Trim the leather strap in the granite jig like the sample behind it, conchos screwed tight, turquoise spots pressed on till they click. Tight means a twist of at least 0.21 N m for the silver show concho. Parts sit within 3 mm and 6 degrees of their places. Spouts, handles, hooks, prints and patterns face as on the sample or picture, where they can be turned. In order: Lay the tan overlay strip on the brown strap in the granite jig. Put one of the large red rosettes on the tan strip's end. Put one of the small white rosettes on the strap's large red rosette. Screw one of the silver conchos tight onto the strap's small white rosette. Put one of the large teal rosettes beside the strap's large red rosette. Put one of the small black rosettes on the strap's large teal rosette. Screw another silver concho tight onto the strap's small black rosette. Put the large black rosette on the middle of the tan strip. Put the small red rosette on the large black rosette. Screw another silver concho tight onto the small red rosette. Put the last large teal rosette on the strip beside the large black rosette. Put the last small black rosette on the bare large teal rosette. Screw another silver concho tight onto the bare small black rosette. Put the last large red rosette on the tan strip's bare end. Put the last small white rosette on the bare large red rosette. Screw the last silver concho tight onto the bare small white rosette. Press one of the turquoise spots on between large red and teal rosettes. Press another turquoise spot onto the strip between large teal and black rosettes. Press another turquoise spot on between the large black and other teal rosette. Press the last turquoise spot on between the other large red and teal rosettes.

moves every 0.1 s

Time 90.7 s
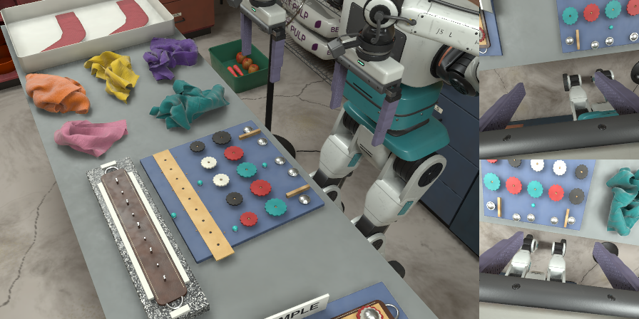C545 R514665497500600500451500587128e513610571 L563661436500600500451500587128e632606410

hold
R501500500500500498500 L500500496498500500500
R502500500501500495500 L499499490495500501500
R502500500501500492500 L499497483490500502500
R503500500501500489500 L498496475486500502500
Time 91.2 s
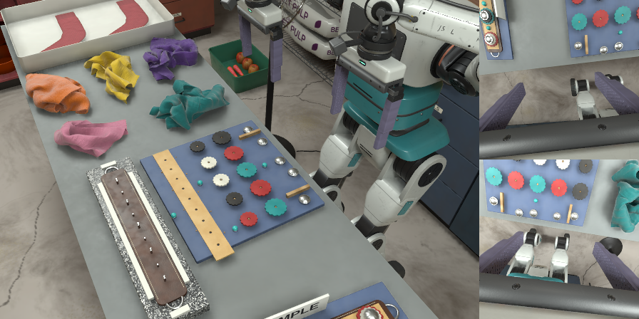C545 R515665497509600501451504587128e512611570 L562661431498599490451508587128e633606410

R504500501502500486500 L498495471484500502500
R504499501502500485500 L498495470484500502500
R504499500502500488500 L498496474486500502500
R503499500501500491500 L499496481489500502500e504495504
R502500500501500495500 L499497489493500502500
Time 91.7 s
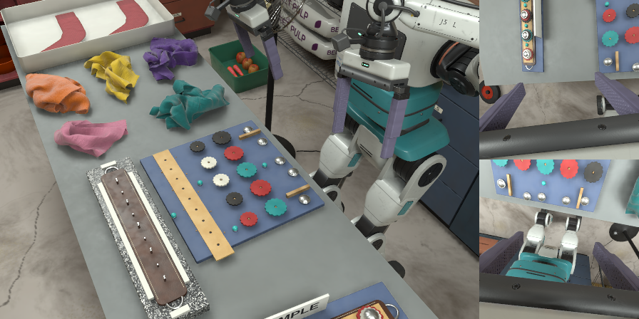C545 R516665497531595504453512587128e509617567 L562658417495594465450527582128e634603412

R500500501500500498500
R500500500
hold
hold
B500500498
B501500492
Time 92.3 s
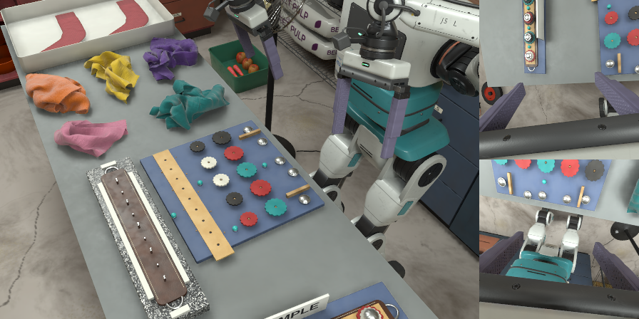C545 R517665497531595504453512587128e509618567 L561658417494593464450528582128e634603412

L500500500 B502500484
B503500476
R499500501 B503500468
B504500461
L499500501 B505500454
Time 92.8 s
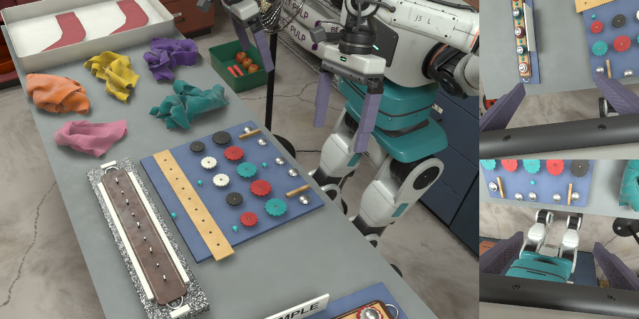C545 R512665507532595501462512592128e512618577 L549658423491593465458528586128e621603410

B506500447
B507499441
R500500501 B507499436
B507499431
B508500427
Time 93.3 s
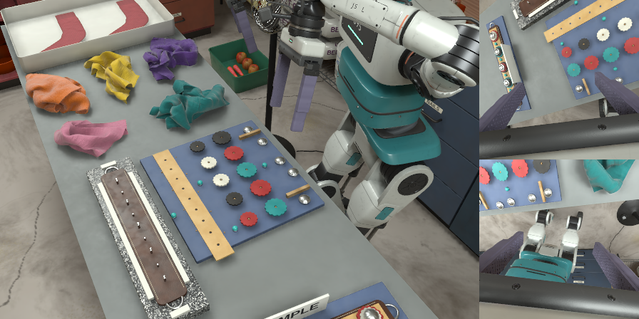C545 R506665531531595493484512598128e522618599 L522658440483593468479528594128e589603412

B508500424
L499500500 B509500421
L500500501500501500500 B509499419
R500500501 L500500501 B509499418
L500500500500500500500 B509499418
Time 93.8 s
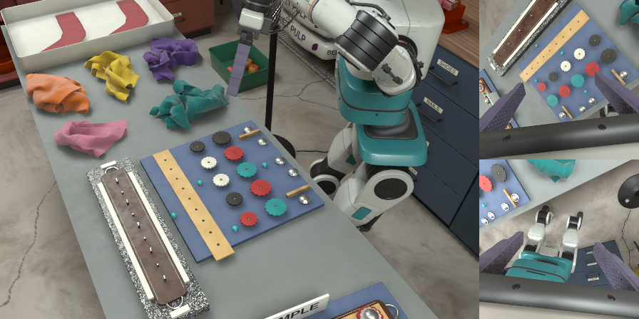C545 R507665563527595484514512598128e542618623 L495658472474593475509528596128e551603424

B509499418
B509499420
B508500422
B508500424
B508499428
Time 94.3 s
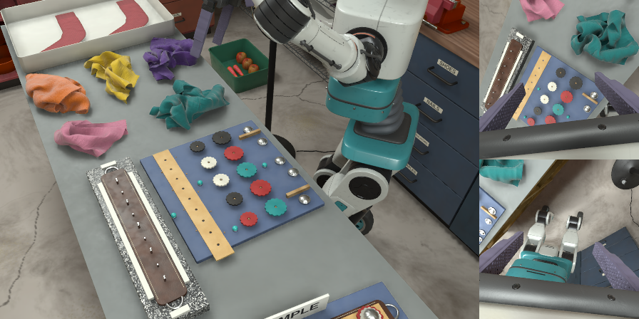C545 R517665593521595477543512589128e569618640 L478658510468593484537528589128e517603448

B508499432
B507500437
B506500443
B505500449
B505500456
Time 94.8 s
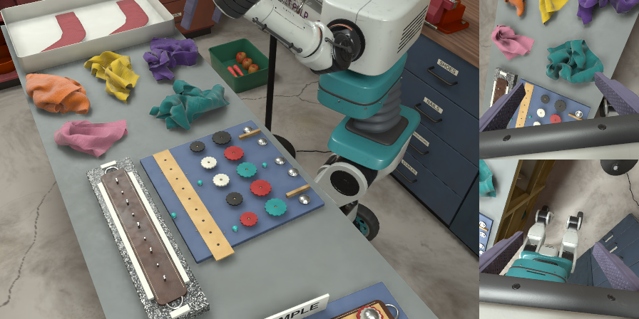C545 R531665614515595472563512577128e592618647 L474658541465593491556528578128e497603472

L500500499 B504500463
R499500499 B503500470
B502500477
B502500485
R499500500 L500500499 B501500493
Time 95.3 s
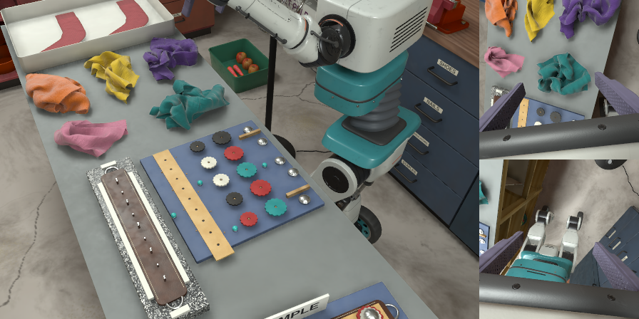C545 R539665622512595471570512570128e603618648 L474658556464593495564528571128e490603484

B498500494
R500500499 B492500485
B485500472
L502499501 B478500459
R502499500 B473501448
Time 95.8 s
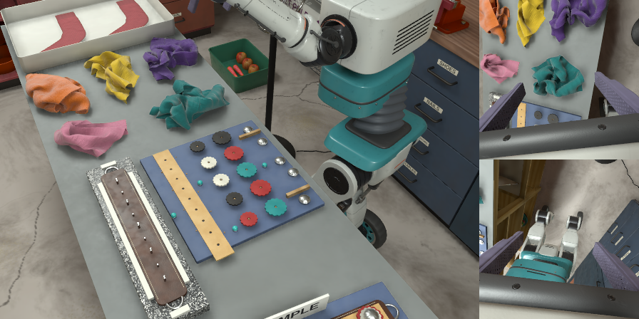C545 R550665622510595470576512564128e616618644 L480658562464593498570528566128e491603489

B468502439
R501500500 B465502432
L501500500 B462503428
B461503425
L500500500 B461503425
